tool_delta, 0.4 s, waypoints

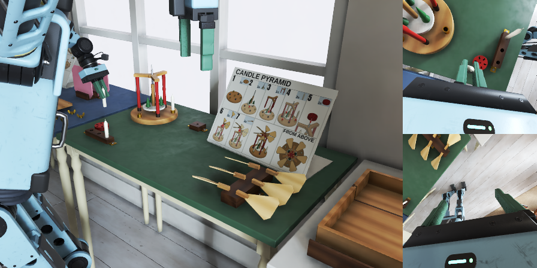R -11 157 712, 0 100 0, 34 0 -94, 110. L -400 485 1477, 41 88 -26, -54 0 -84, 13. Base. Camera 613, 0 41 91, 100 0 0

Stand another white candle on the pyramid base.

R500500500 L499355485508500485487
